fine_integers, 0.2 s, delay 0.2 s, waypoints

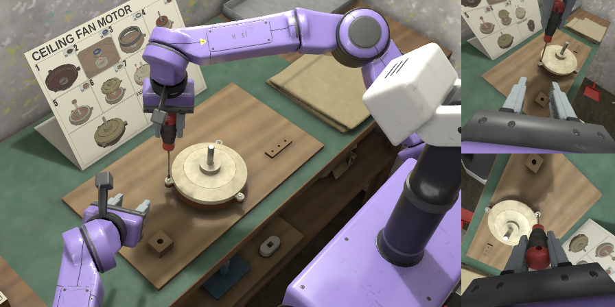R 560 -39 1047, 3 -3 -100, 71 71 0, 33. L 483 133 1026, 40 -73 -56, -88 -48 1, 42. Base. Camera -27 532 1924, 39 -53 -75, -74 -66 8
56000,-3937,104678,11841,28673,-226,3319,48255,13257,102646,20809,-12233,11000,4175,0,0,0

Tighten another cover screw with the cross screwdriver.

55939,-3876,104229,11779,28695,-216,0,48242,13252,102650,20794,-12257,11087,4175,-1,3,-5
